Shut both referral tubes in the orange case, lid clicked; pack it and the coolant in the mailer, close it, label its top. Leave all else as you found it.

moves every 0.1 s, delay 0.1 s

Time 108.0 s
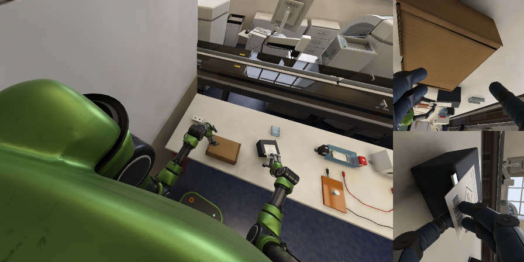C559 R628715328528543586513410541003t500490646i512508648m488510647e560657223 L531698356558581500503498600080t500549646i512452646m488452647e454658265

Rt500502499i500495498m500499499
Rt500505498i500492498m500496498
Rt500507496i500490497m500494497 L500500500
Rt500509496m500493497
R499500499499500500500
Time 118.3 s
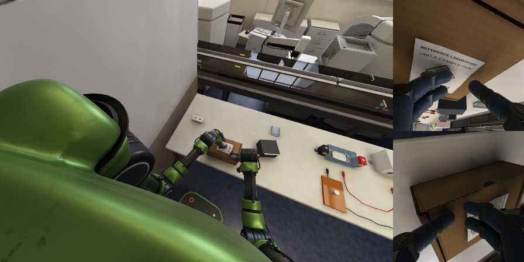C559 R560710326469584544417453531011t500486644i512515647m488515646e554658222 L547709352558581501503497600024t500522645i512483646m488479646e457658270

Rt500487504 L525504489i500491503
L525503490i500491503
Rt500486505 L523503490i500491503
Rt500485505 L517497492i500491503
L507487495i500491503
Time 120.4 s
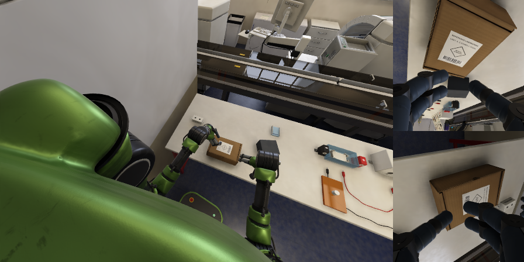C559 R567687312469584544417453531014t500484646i512515647m488515646e552658213 L533685345558581501503497600026t500522645i512479646m488479646e449657259

hold
hold
hold
hold
hold
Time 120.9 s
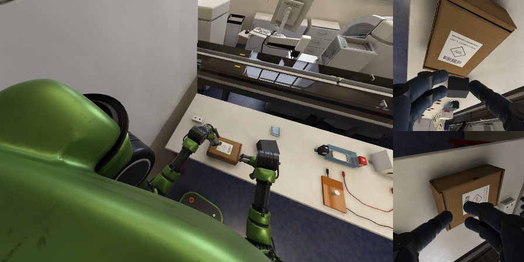C559 R567687312469584544417453531014t500484646i512515647m488515646e552658213 L533685345558581501503497600026t500522645i512479646m488479646e449657259

hold
hold
hold
hold
hold
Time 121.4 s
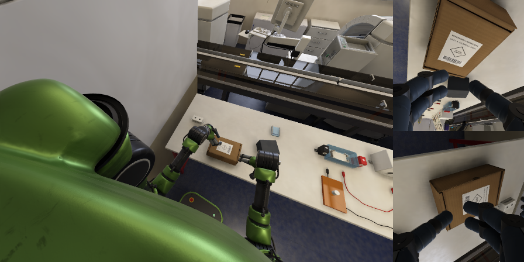C559 R567687312469584544417453531014t500484646i512515647m488515646e552658213 L533685346558581501503497600026t500522645i512479646m488479646e449657259

done
